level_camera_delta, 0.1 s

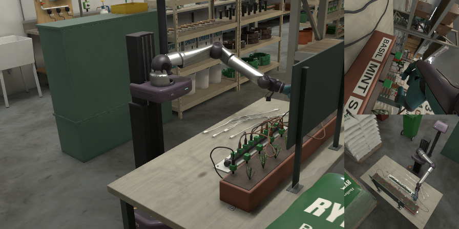R 654 686 1741, 42 39 -82, 90 -6 43, 8, tips 17 31 106, 18 64 107, 6 44 73, -10 39 64, -21 39 58. Base. Camera 845, -2 38 93, 100 6 0

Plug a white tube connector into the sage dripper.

R490462520500500500500t500500500i500500500m500500501r500500501l500500500 B500500500
